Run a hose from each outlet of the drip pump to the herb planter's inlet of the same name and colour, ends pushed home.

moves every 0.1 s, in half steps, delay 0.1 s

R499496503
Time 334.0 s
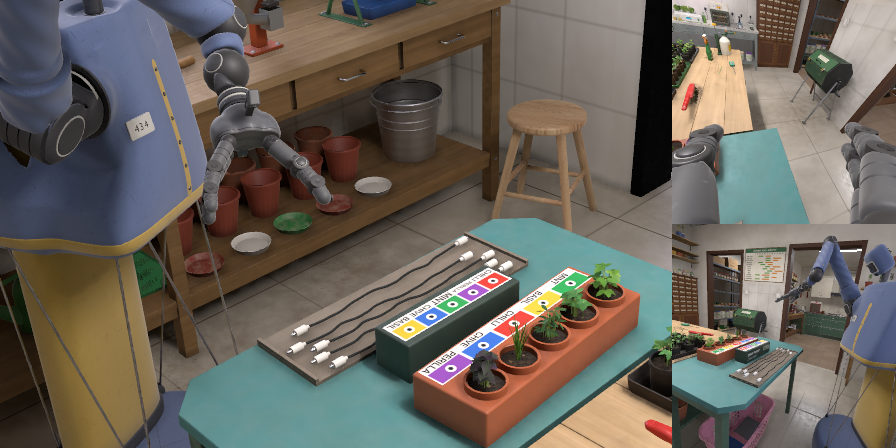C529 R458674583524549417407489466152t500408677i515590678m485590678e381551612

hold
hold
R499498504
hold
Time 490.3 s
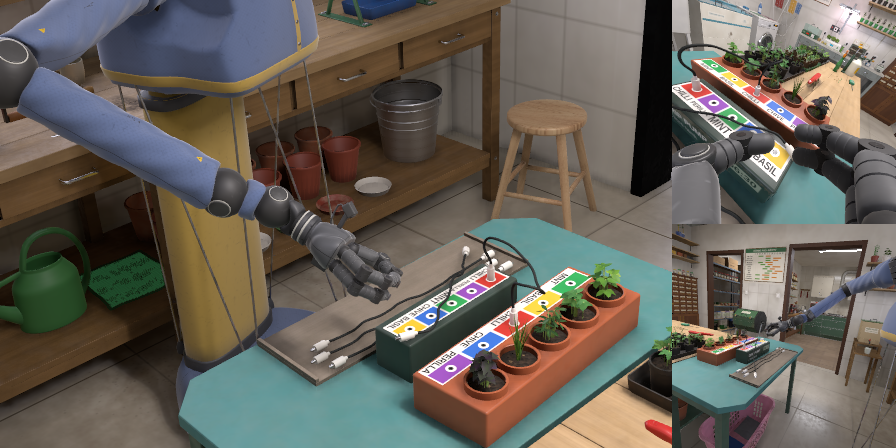C529 R508738616577552464478468408021t500477659i515521660m485521660e347635649

R509490482497468552500
R509488484497470552500
R511490483497470552500e582496469
R511490483497470552500e604494465
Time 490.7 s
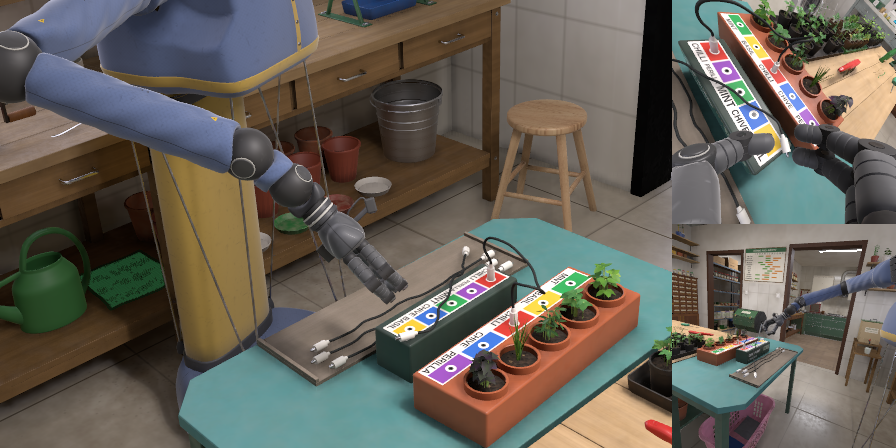C529 R509738612560577478512464408021t500477659i515521660m485521660e357633645

R514490485496470554500e621492464
R514498486496468554500
R516504486495468553500
R515516488495470553500
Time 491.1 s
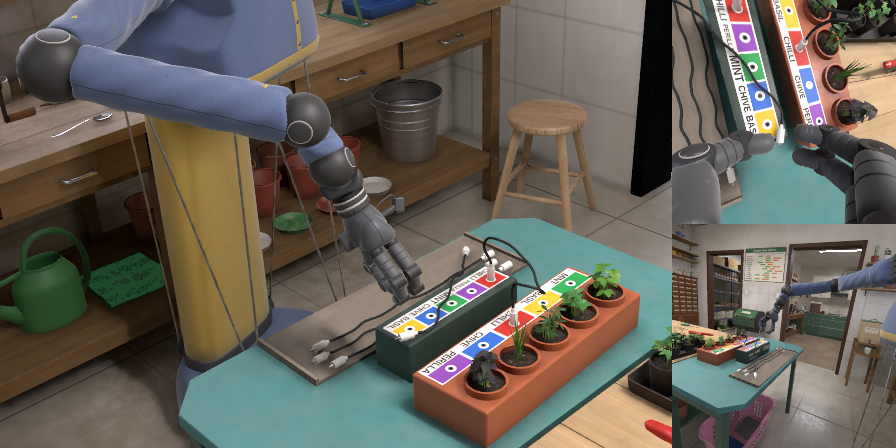C529 R510738608532594486546472416021t500477659i515521660m485521660e382632638

R516528492495472553500
R513522495496480537500
hold
hold
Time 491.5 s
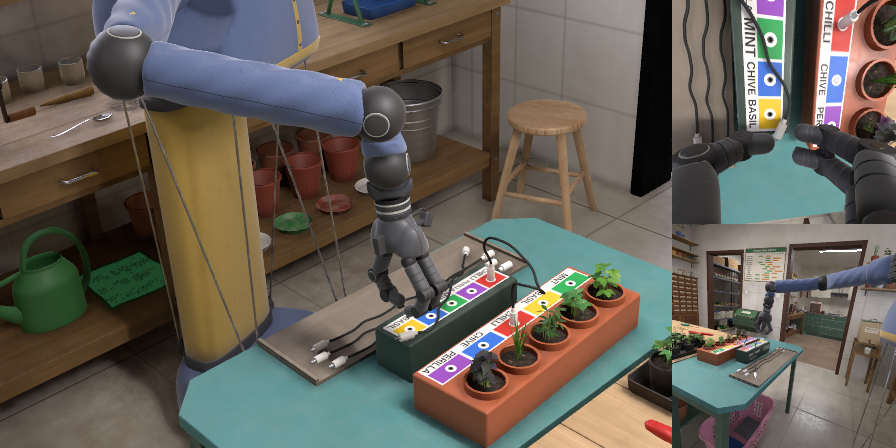C529 R512743606506599488566487426021t500477659i515521660m485521660e404631637

hold
hold
hold
hold
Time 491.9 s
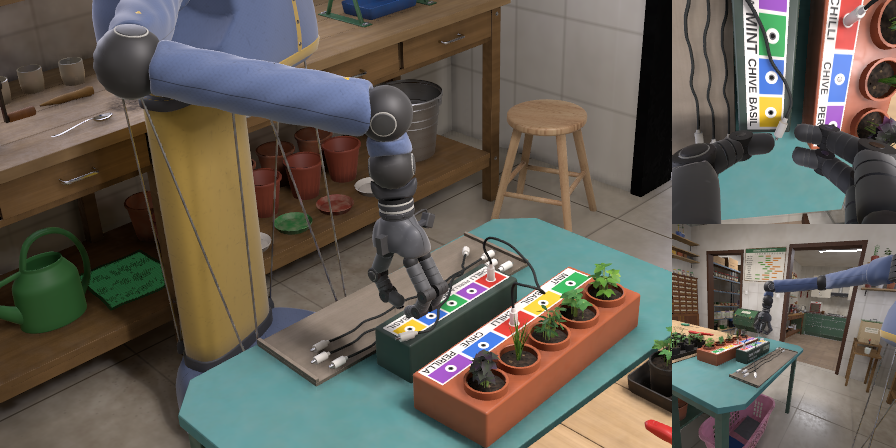C529 R512743606506599487566487426021t500477659i515521660m485521660e405631637

R503498503
hold
R501496502
hold
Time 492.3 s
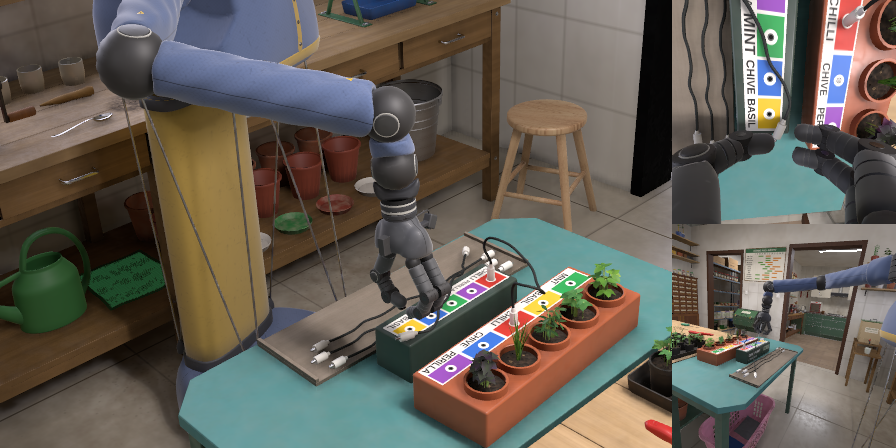C529 R513743606505599487566487426021t500477659i515521660m485521660e405631637

hold
R499516504500506500500
R499536503500510500500
R499540503500512500500
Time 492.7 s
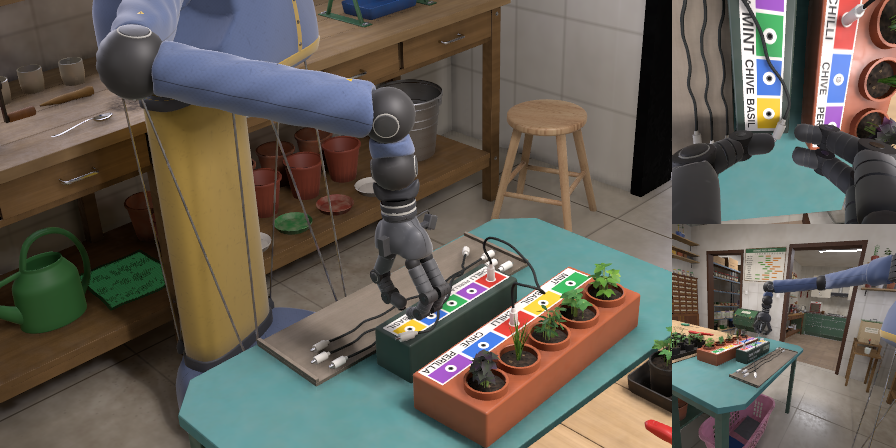C529 R513746606505599487564487424021t500477659i515521660m485521660e406633637

R499534503499510498500e509512501
R499524503e511510500
R499518503
R497516503
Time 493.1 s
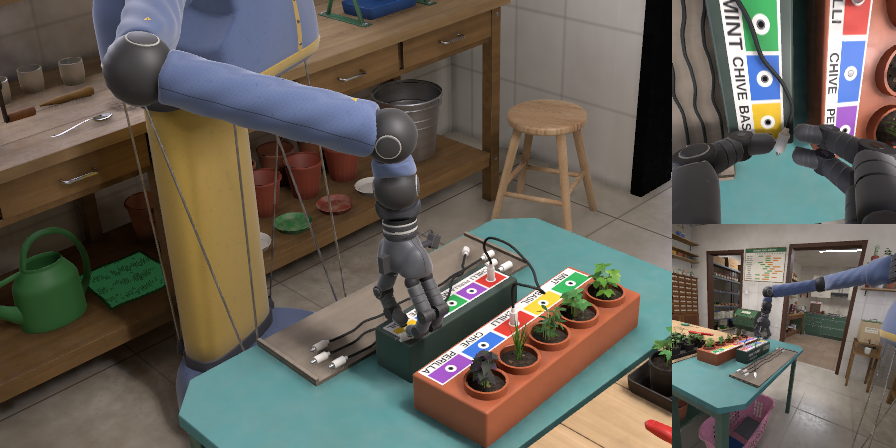C529 R513754606505599487559487421021t500477659i515521660m485521660e407635637

R499514503
hold
hold
hold
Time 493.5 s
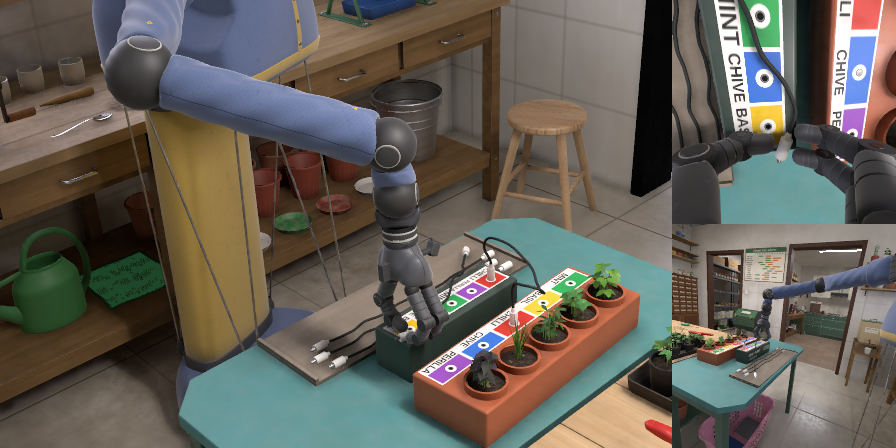C529 R513756606505599487559487421021t500478658i515521660m485521660e408636637

R499498503
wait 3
R498498501t500504500i500496500m500496500
Rt500505500i500495500m500495500
Ri500495500m500495500
R501498502t500503500i500495500m500495500
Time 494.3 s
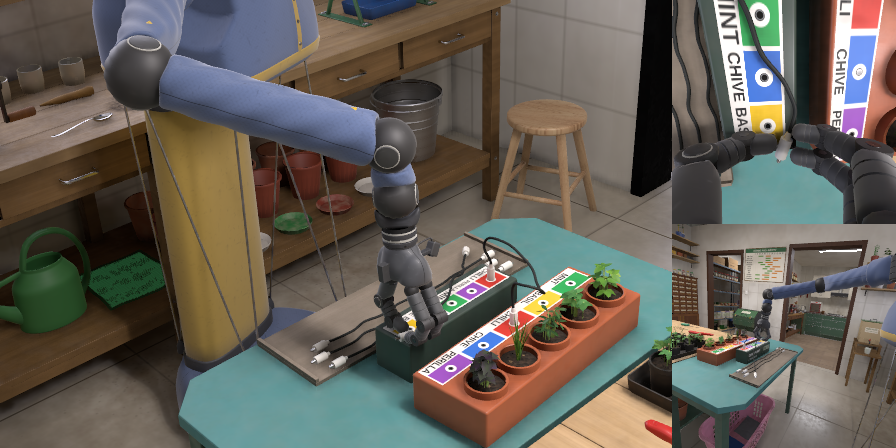C529 R513757606505599487559487421013t500482658i515517660m485517660e408637637

Rt500503500i500495500m500495500
Ri500495500m500495500
Rt500498500i500495500m500498500
Rt500499500i500499500
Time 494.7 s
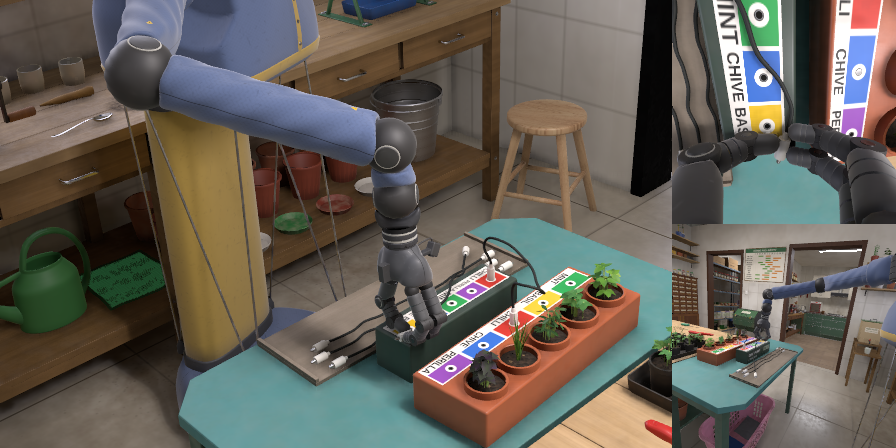C529 R513757606505599487559486421008t500482658i515513661m485513661e408637637

Rt500502499i500498499m500497499
Rt500505498i500497498m500496498
Rt500506497i500496497m500495497
R497500503t500506497i500495497
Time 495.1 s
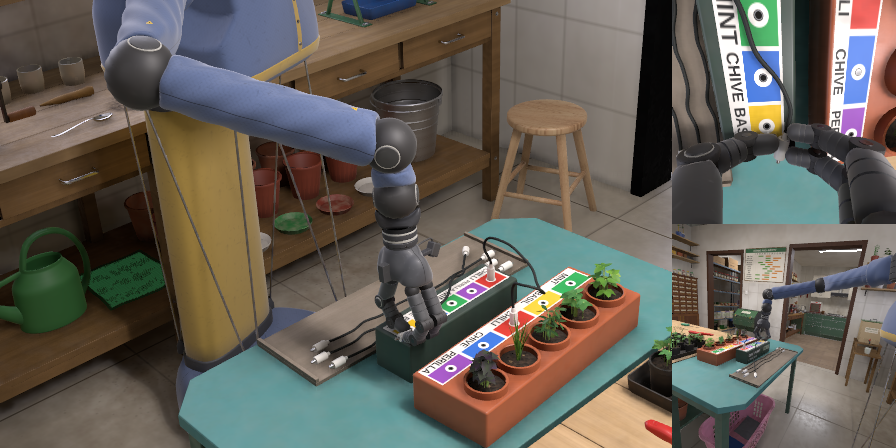C529 R513757606505599487559486421007t500483658i515513660m485512660e408637637

R499504503
R499504503t500505498i500496498m500495498
R499504503
R499506503
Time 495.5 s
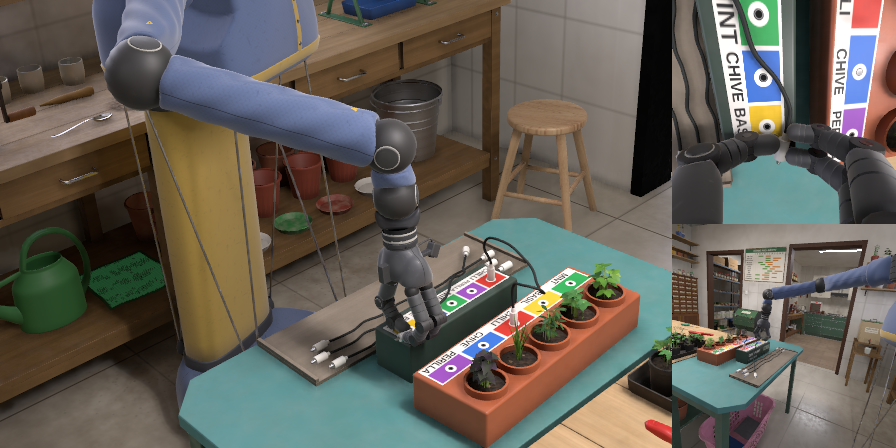C529 R513757606505599487559486421006t500484657i515512659m485512660e408637637

R499504503
R499494503
R499482503500502500500
R499472504500514500500
R499466504498530501500
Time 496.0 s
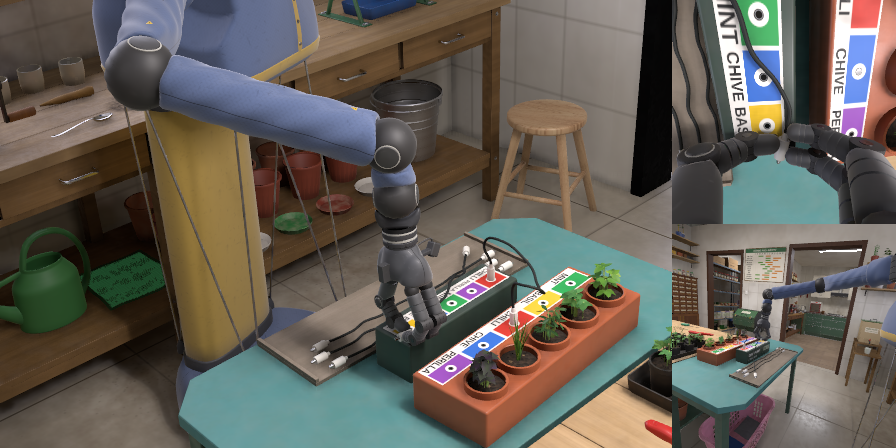C529 R513755606505599487558487420006t500484658i515512660m485512660e407636637

R499468504498536501500
R501470504500534500500
R501480502500522500500
hold
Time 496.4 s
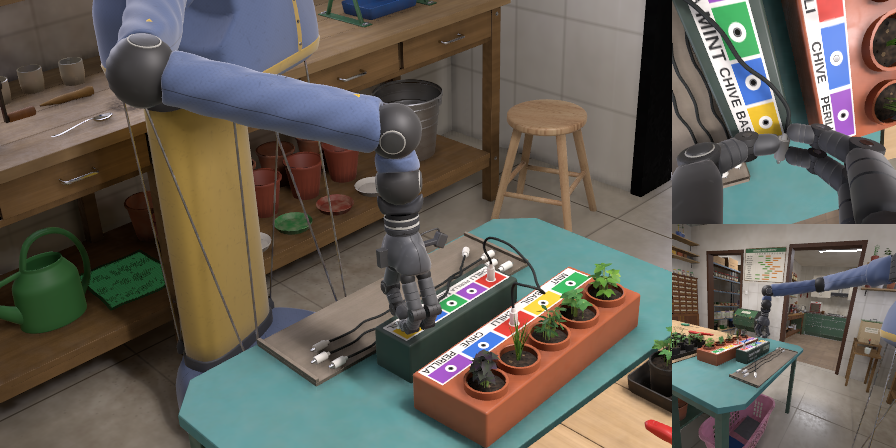C529 R513749606502599486537486408006t500484658i515512660m485512660e409635637

hold
hold
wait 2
R499496504
R498494505
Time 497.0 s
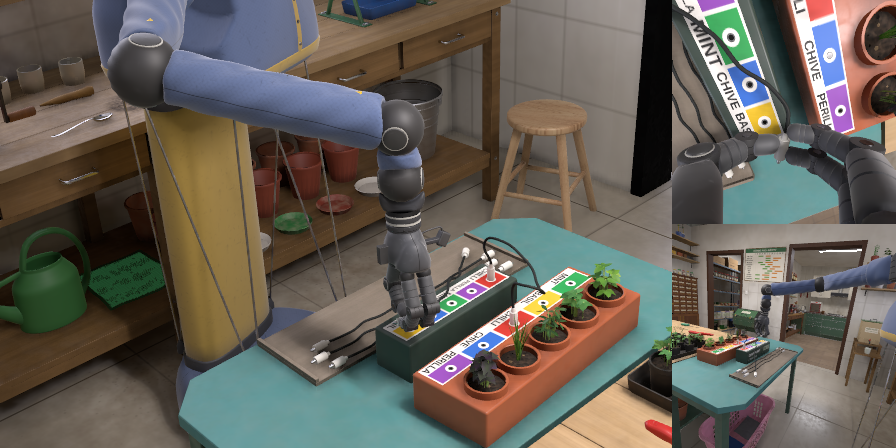C529 R513749606501599486535486408006t500484658i515512660m485512660e409635637

Re506498500
hold
hold
hold
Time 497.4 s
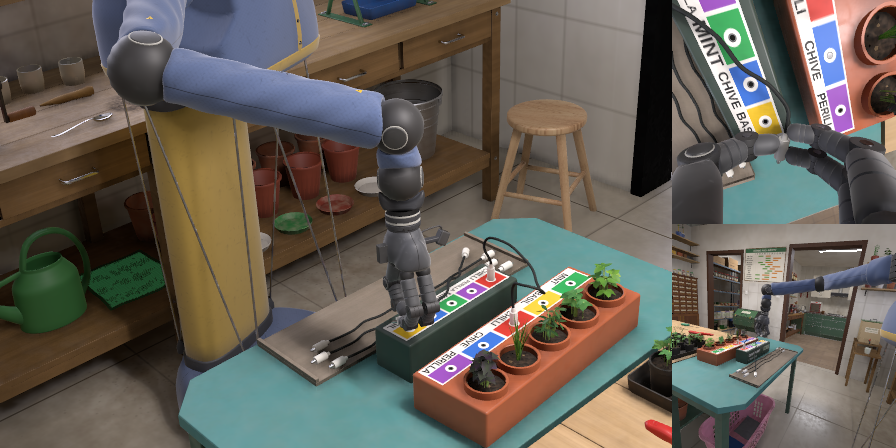C529 R513749606501599486535486408006t500484658i515512660m485512660e409635637

R502504516
R506512530
R508514533
R509512531
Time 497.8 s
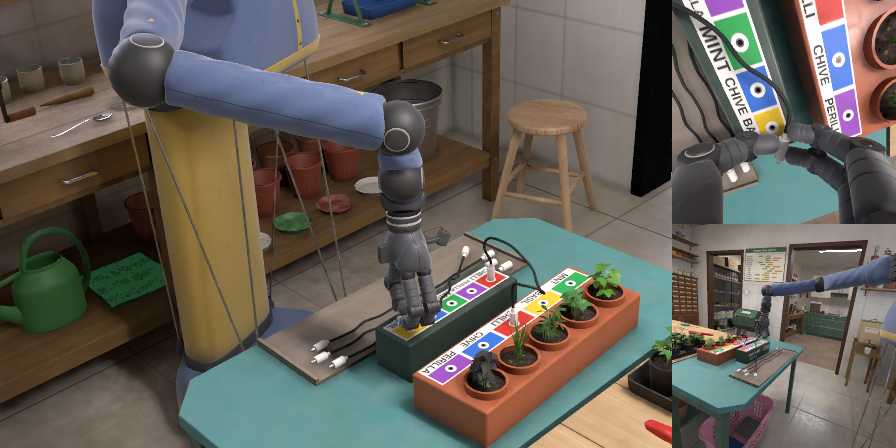C529 R514752611501599486535486408006t500484658i515512660m485512660e410636637

R506514528
R503516520
R500516511
R499512504
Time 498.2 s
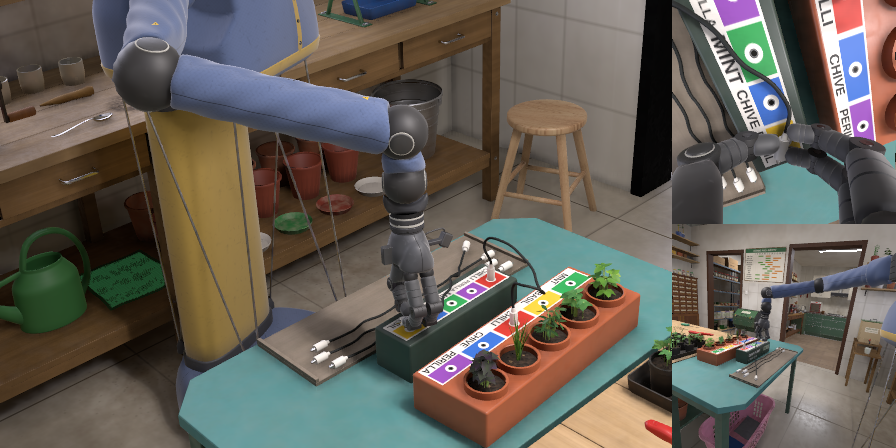C529 R515756614501599486535486408006t500484658i515512660m485512660e411638637

R501506502t500503499i500499499m500498499
Rt500498500i500504500m500504499
Rt500495501i500508501m500508500
Rt500494501m500508500
